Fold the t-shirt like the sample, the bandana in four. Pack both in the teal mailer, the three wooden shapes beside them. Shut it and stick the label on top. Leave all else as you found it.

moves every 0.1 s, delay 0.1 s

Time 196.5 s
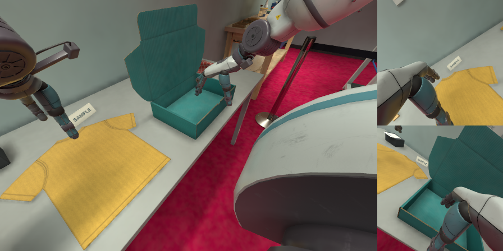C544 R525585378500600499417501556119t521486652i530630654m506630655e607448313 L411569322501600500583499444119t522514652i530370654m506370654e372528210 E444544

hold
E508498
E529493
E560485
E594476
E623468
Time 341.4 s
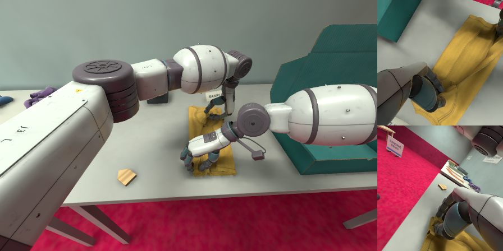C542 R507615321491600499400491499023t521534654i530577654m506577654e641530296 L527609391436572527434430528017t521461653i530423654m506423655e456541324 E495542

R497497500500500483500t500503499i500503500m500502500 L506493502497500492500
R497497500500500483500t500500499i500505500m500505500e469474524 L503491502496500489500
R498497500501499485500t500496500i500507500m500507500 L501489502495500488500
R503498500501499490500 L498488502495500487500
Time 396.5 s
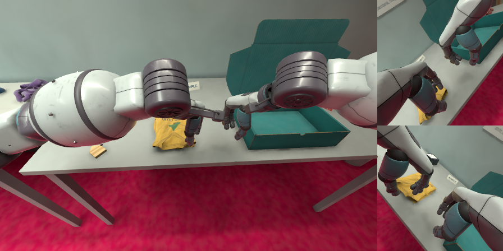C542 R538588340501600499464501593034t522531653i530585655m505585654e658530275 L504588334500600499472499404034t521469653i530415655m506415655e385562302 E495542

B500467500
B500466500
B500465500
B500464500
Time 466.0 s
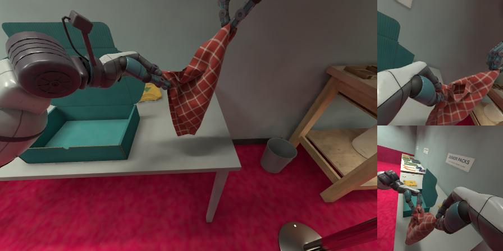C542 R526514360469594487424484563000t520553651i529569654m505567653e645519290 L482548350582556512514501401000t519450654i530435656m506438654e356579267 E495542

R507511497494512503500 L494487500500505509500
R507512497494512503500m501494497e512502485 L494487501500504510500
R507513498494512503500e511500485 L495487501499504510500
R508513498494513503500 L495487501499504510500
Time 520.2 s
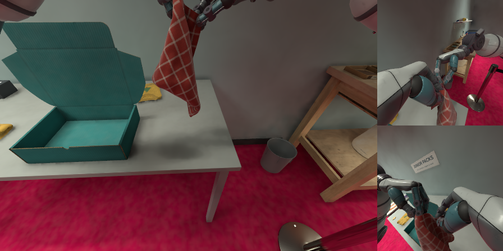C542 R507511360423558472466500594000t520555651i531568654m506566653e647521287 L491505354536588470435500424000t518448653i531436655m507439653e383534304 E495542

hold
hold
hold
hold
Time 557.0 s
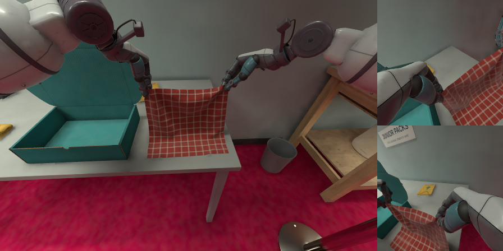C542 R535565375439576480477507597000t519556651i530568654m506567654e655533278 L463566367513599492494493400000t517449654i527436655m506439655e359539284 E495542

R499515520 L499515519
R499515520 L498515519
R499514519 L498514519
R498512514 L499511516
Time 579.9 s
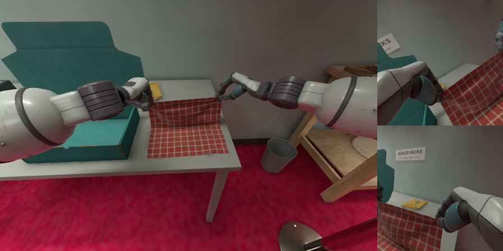C542 R534584390441576528480453586000t519556651i530567654m506566653e656544276 L460585379512588546495547412000t518449654i527437655m506439655e352558272 E495542

R499508520 L498508519e506502507
R499512515 L499513514e505503505
R499516508 L499516508
R500517502499501500500 L500516502500500500500
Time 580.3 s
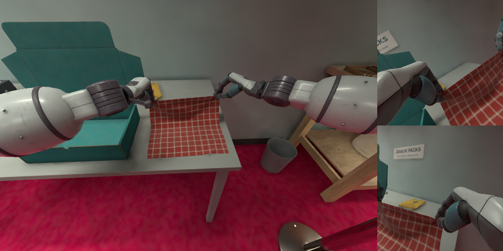C542 R533589397441576528480453586000t519556651i530567654m506566653e653546280 L459590385511588546495547412000t518449654i527437655m506439655e354559274 E495542

R501510491 L501510491499500500500
R502503482498500500500 L501503483499500500500
R502498476 L501497478499500500500
R502497475499500500500e509495486 L502498477498500500500e494495493
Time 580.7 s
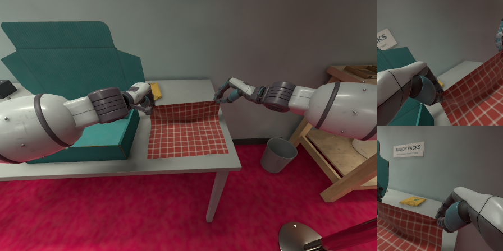C542 R534591391441576526480455587000t519556651i530567654m506566653e655548277 L459592380512589545495546411000t518449654i527437655m506439655e352561271 E495542

R502500476e509495486 L502500477
R502500478499500500500e508499486 L502501478
R501503477 L502502478
R502502477 L502502478
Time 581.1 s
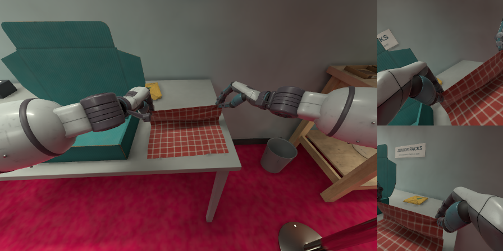C542 R535591381441577526480456587000t519556651i530567654m506566653e659547270 L460592370512589544495545411000t518449654i527437655m506439655e350560268 E495542

R502504477 L502505478
R502504478 L502505479
R501505482 L502504483
R501504488 L501503488e498498497
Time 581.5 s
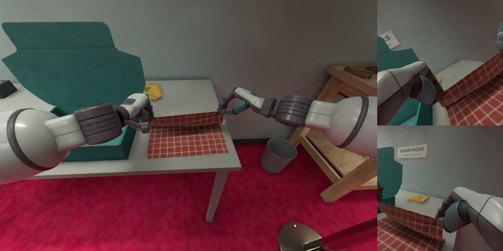C542 R535593372441577526480456587000t519556651i530567654m506566653e662549264 L461594362512589544495545411000t518449654i527437655m506439655e348562264 E495542

R500503494
L500501499
hold
hold
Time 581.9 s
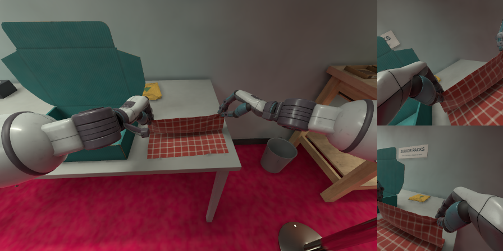C542 R535593371441577526480456587000t519556651i530567654m506566653e663549263 L461594360511589544495544410000t518449654i527437655m506439655e348561264 E495542

hold
hold
hold
R501500496 L500501496
R501501491 L500502492
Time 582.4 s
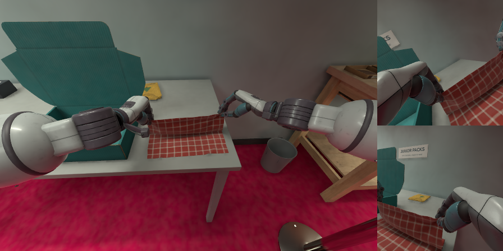C542 R535593370441577525480456587000t519556651i530567654m506566653e663549263 L461594360511589543495544410000t518449654i527437655m506439655e347561264 E495542

R502503486501501499500 L500504487501500500500
R502505483502501499500 L500506484502500500500
R502506481 L500508484502500500500
R502507482502500500500 L501508484502500500500
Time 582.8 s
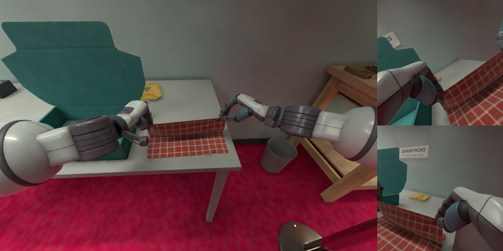C542 R536595364442577527481454587000t519556651i530567654m506566653e665550258 L461596354512588545495546411000t518449654i527437655m506439655e346563261 E495542

R502509483503500500500 L501510485502500500500
R502510483503500500500 L501511486503500500500
R501512484503500501500 L501513487503500500500e498506492
R501513485503500501500 L501514487503500500500
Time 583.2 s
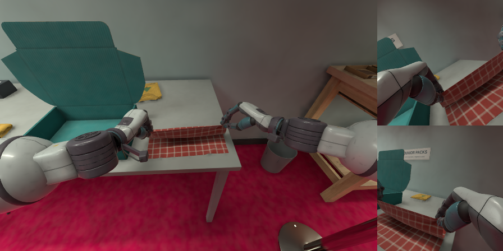C542 R537599357442575531481451585000t519556651i530567654m506566653e667552253 L462601348512587549495550413000t518449654i527437655m506439655e345566257 E495542

R501515486 L501514488503500500500
R502515487502500500500 L501515489503500500500
R501515487503500501500 L501514490
R501515488503499501500 L501514489502500500500
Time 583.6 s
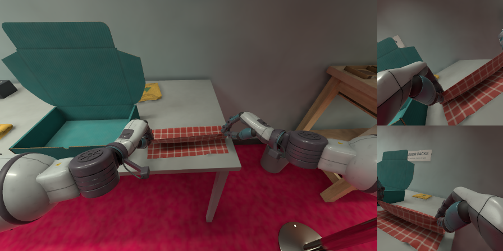C542 R537605351441574534481447583000t519556651i530567654m506566653e668555248 L462607344512585552495553415000t518449654i527437655m506439655e345570254 E495542

R501516488503499501500 L501514489502500500500
R501515489 L500515490502500500500
R500512491502500500500 L500512493502500500500
R500509494 L500509495e500503497
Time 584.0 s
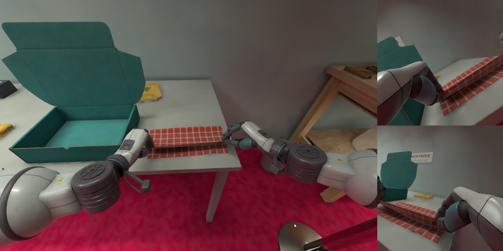C542 R538611347441572536481445581000t519556651i530567654m506566653e668558245 L462612340512583554495555417000t518449654i527437655m506439655e344574250 E495542

L500504497501500500500e500500499
L500501499
hold
hold
R501501497501500501500 L500501498499500500500
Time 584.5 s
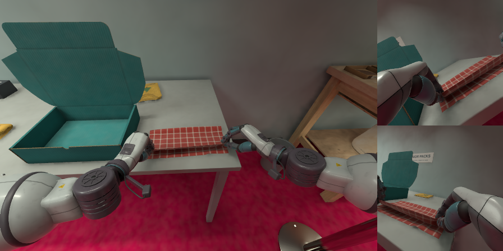C542 R538612346441572536481444581000t519556651i530567654m506567653e668558245 L462613339512583555495556417000t518449654i527437655m506439655e344575250 E495542

R501502494502500501500 L500502497498500500500
R501503492502500501500 L501502496498500500500
R501502493502500501500 L500502496498500500500
L500502497
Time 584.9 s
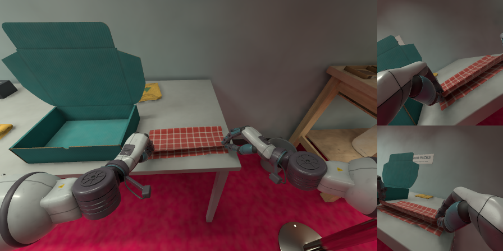C542 R538613344440571538482442579000t519556651i530567654m506567653e668559243 L463614338512584553495554416000t518449654i527437655m506439655e344574250 E495542

R500501498501500500500 L500501499499500500500
hold
hold
hold
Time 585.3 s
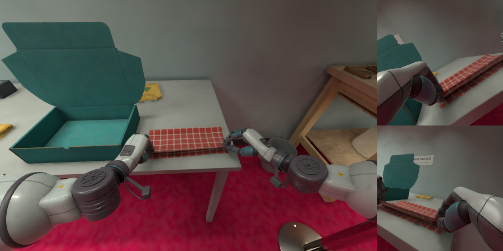C542 R538614343440570539482441579000t519556651i530567654m506567653e668559243 L463614337512585552495553415000t518449654i527437655m506439655e344574250 E495542

R500498499499500500500 L500498499499500500500t507468487
R500497499498500499500t504514494i499487495m500495498 L500497498t506475490i502515493m501507496
Rt503499500i500498499m500501500 L500497499499500500500t505490496i502504498m500500498
Rt502486502i500508500m500509501 Lt504504499i502494500m500492500
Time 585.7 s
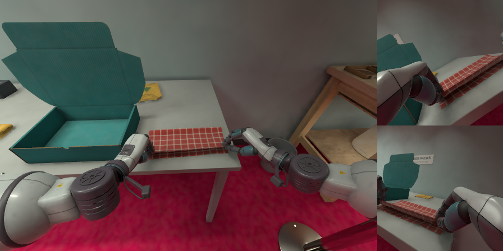C542 R538613343440571537482443580000t519555651i530567654m506567654e669558243 L463614337512585551495552415000t519449654i530436655m506438655e344574250 E495542

Rt502484502i500510500m500511501 Lt503509499i500489500m500488500
Rt503484502i499510500m500510501 Lt503513499i500483500m500484500
Rt501493500i500505500m500503500 Lt501510500i500489499m500490500
Rt500499500i500501500 Lt500504500i500496500m500497500
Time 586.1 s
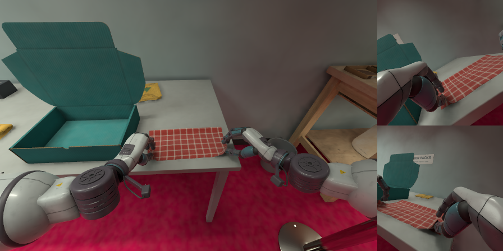C542 R538613343440571537482443580019t522538653i530577654m506578655e669558243 L463614337512585551495552415018t522461653i530421654m506422654e344574250 E495542

Li500502500
hold
Ri500499500 Li500502500
hold
hold
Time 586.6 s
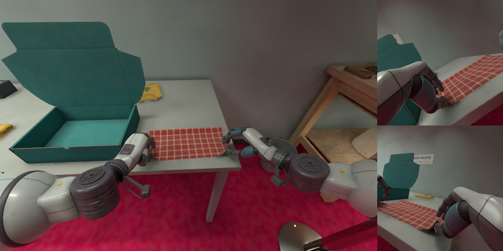C542 R538613343440571537482443580017t521539653i530576654m506577654e669558243 L463614337512585551495552415017t522461653i530424655m506424654e344574250 E495542

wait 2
R502499497499500500500 L499500498499500500500
R505498493498500500500t500499500i500501500m500501500 L497499496497500500500t500501500i500499500m500499500
R507497490496500499500 L496498494496500500500
R509496489495500499500t500498500i500502500m500502500 L496497493495500501500t500502500i500498500m500498500
R511494492493500498500i500502500 L496498495496500501500
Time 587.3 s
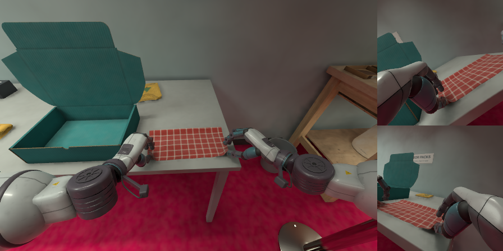C542 R540612340441573535481446582018t521538653i530577654m506578654e670553240 L462613335512587547495548412018t522461653i530423655m506423654e343572249 E495542

R511492496492500497500 L497498498496500500500
R507493499 L498499500
R502497499498500499500
hold
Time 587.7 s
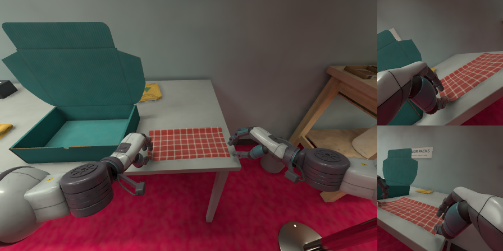C542 R544610338443577529480453586021t521537653i530579654m506579654e671548237 L460613334511589543495544410021t521463653i530422655m506422654e342570249 E495542

R500500500
R501499501t500498500i500502500m500502500 L499500500t500502500i500497500m500497500
R503494503498498498500t500496500i500504500m500504500 L495500501497500501500
R504489505496496496500 L491499501494500501500t500501500i500499500m500499500
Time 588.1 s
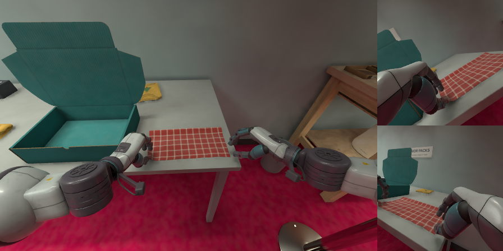C542 R544609338443577528480454586023t521536653i530580654m506580654e671548237 L460613334511590543495544410023t521464653i530421655m506420654e342569249 E495542

R504486507496495496500t500498500m500502500 L490496503492500501500e495484500
R504487507496495496500 L492495504491501501500e496482503
R503487507496495496500t500499500m500501500 L493494505491501501500t500501500i500499500m500499500
R502487507498492496500t500498500i500502500m500502500 L493487506490501500500
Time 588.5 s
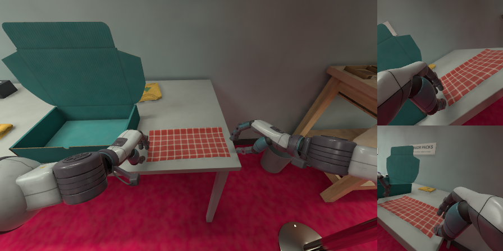C542 R546604340446582520471460587028t521534653i530583654m506582654e671545238 L456611334510594533494533406024t521464653i530420655m506420654e341563249 E495542

R501488507500490496500t500499500i500500501m500501500 L493477509488501501500
R502490508502489497500t500497500i500503500m500503500e500494507 L494469513488502501500t500502500i500498500m500498500
R502491508503488497500 L496468514489502501500
R502490510504487497500t500497500i500503500m500503500 L495467515490502501500t500502500i500498500m500498500
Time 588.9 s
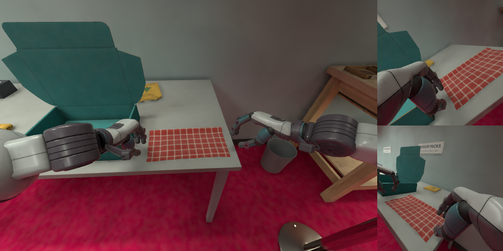C542 R547600343448585514458461582032t521532653i530584655m506585654e671543241 L454602338510598517492518402027t521466653i530418655m506418654e341554254 E495542

R501490510504487497500t501497500i500503500m500503500 L495467515492502501500e503478513
R500493509504488498500t501497500i500503500 L495467516494502500500t500502500i500498500m500498500
R499494509504488498500t500496500i500503500m500503500 L494468516495501500500
R499495509503489497500 L494469517495501501500t500502500i500498500m500498500
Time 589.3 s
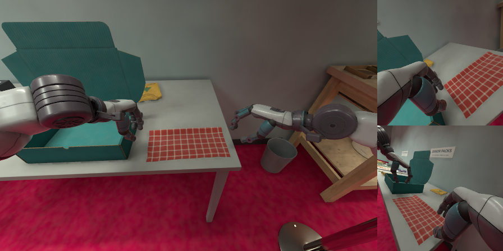C542 R547596347450586511445459572038t521529653i530587654m506588654e670543244 L452590343509599507489508401030t521467653i530417655m506417654e342548257 E495542

R500496509503490497500t500497500i500503500m500503500 L495468518495501501500
R499498507503491498500t500498500 L496472516496501501500
R500499505502493499500t500498500i500503500m500502500 L497479512497501500500
R500499503501496499500 L498488507
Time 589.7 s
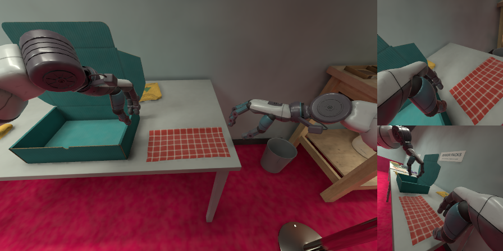C542 R547595350452587507433458560045t521525653i530591654m506591654e668546250 L450577350508600500487501401034t521469653i530415655m506415654e345542263 E495542

Ri500501500 L499495503
R499500500500499500500
hold
hold
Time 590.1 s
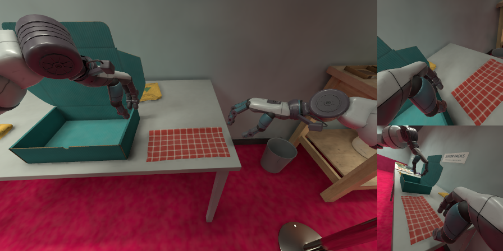C542 R547595351452588506431458558047t521524653i530592654m506592654e668546251 L449574351508600499487500401034t521469653i530415655m506415654e345542264 E495542

hold
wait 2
R501500501
R502500502 B499502500
R503500502 B498503500
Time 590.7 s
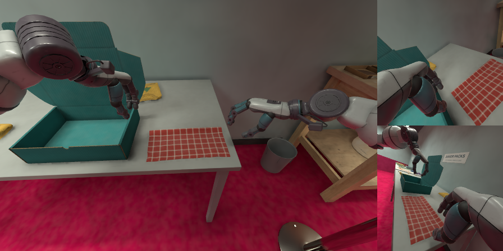C542 R547595351452587506431458558047t521524653i530592654m506592654e668546250 L449575351508600499487500401034t521469653i530415655m506415654e345542264 E495542

R503500503 B497504500
R504499504 B496505500
R506500505 B496506500
R507500505 B495507500
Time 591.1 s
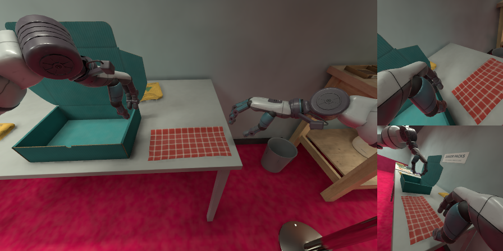C542 R549595353452587506431458558047t521524653i530592654m506592654e668546251 L449574351508600499487500401034t521469653i530415655m506415654e345542264 E495542

R508500506 B494508500
R509500507 B493510500
R510499508 B493510500
R510500509 B493511500
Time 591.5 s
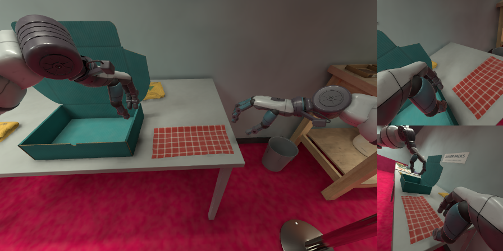C542 R553594356452587506431458558047t521524653i530592654m506592654e668546251 L449574351508600499487500401034t521469653i530415655m506415654e345542264 E495542

R511500510 B492512500
R511501510 B491512500
R512499510 B491513500
R513499510 B491513500
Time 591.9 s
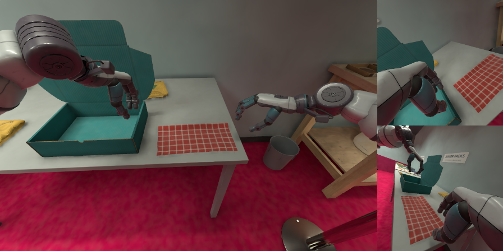C542 R557595360452587506431458558047t521524653i530592654m506592654e668547251 L449575351508600499487500401034t521469653i530415655m506415654e345542264 E495542

R514500511 B490514500
R513501511 B490514501
R514500511 B490515501
R513499511 B490515500
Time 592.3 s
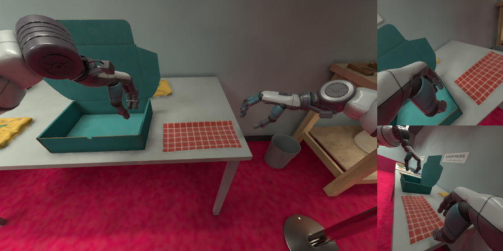C542 R563595365452587506431458558047t521524653i530592654m506592654e667548252 L449574351508600499487500401034t521469653i530415655m506415654e345542264 E495542

R513500512 B489514500
R513501512e499497504 B490514500
R514500511e499497505 Le501496500 B490514500
R514499512 B490514500
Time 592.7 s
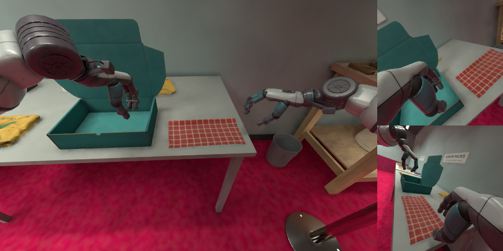C542 R569594369452587506431458558047t521524653i530592654m506592654e667547254 L449574351508600499487500401034t521469653i530415655m506415654e345541264 E495542

R512500511 B490514500
R513500510 B491513500
R513500510 B491513500
R512501510 B492512500
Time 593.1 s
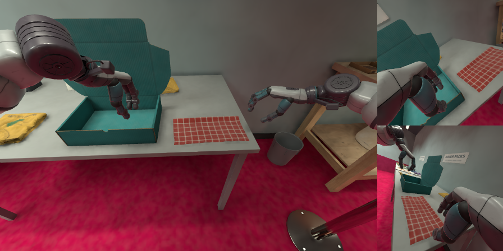C542 R574594374452588506431458558047t521524653i530592654m506592654e666548255 L449574351509600499487500401034t521469653i530415655m506415654e345541264 E495542

R510501509 B492511500
R509500508 B493510500
R509500508 B493510500
R509500507 B494509500
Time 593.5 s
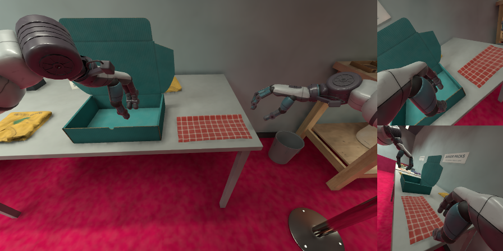C542 R578595377452588506431458558047t521524653i530592654m506592654e665549257 L449574351508600499487500401034t521469653i530415655m506415654e345541264 E495542

R508500507 B494508500
R507500506 B495507500
R505500504 B496506500
R504500503 B497504500
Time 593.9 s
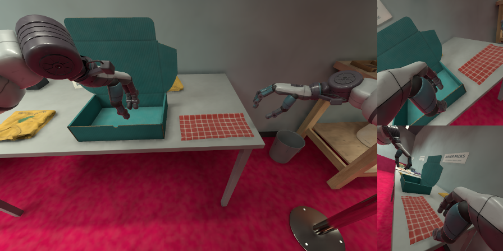C542 R581595380452588506431458558047t521524653i530592654m506592654e665549258 L449574351508600499487500401034t521469653i530415655m506415654e345541264 E495542

R503500503 B498503500
B498502500
R501500501
hold
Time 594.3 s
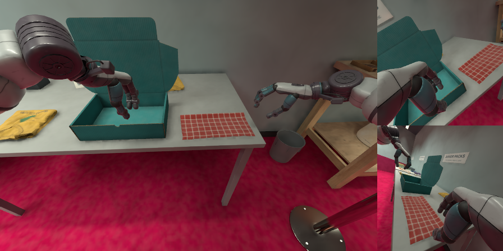C542 R582595380452588506431458558047t521524653i530592654m506592654e665550258 L449575351508600499487500401034t521469653i530415655m506415654e345541264 E495542

R501500500
hold
hold
hold
R500502501501497501500t500499500m500501500 L493498500
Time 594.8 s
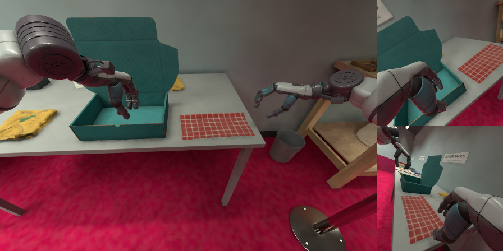C542 R582595380452588506431458558047t521524653i530592654m506592654e665550258 L449575351508600499487500401034t521469653i530415655m506415654e345541264 E495542

R499505502503494502500t500498500i500501500m500502500 L485495501500500501500t501501500i500499500m500499500
R498508504505491503500t500497500i500502500m500502500 L477493503500499501500
R498509505505490503500t500498500 L472492504500499502500t500502500
R499510505505489503500t500497500i500503500m500502500 L469491503
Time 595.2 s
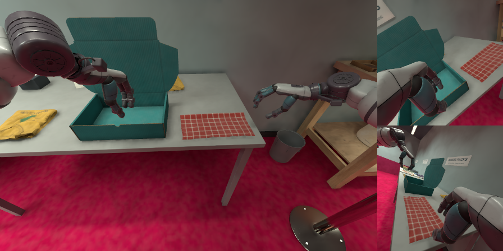C542 R581597381449586506427453550051t521522653i530594655m506594654e662553262 L442572352507600499488500401035t522469653i530414655m506414654e342540259 E495542

R498510505506488503500t500499500i500501500 L469490503500499502500i500499500m500499500
R498511505506488504500t500497500i500503500m500503500 L469490503e492495483
R498511505505488504500t501499500i500501500m500501500e486522518 L470490503500499502500e492493483
R499511505505488503500t501497500i500503500m500503500e484525518 L469491504
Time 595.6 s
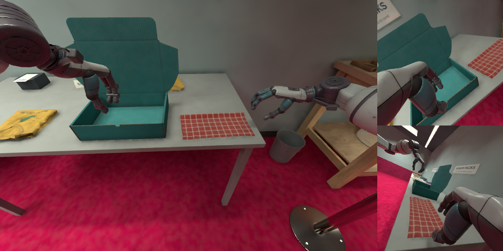C542 R581600383444583504423446533055t521520653i530596655m506596655e658560269 L430568353505600499489500401037t521471653i530413655m506413654e339538251 E495542

R499510505506488503500t500499500i500501500m500501500e482527520 L469490504501499502500t500501501i500499500m500499500
R498511505506488503500t500496500i500504500m500504500e481526520 L469491503500499502500
R498511506505488503500t500499500i500501500m500501500e479524521 L469490503500499502500
R498510506505488503500t500496500i500504500m500504500e478520522 L469490503500499502500
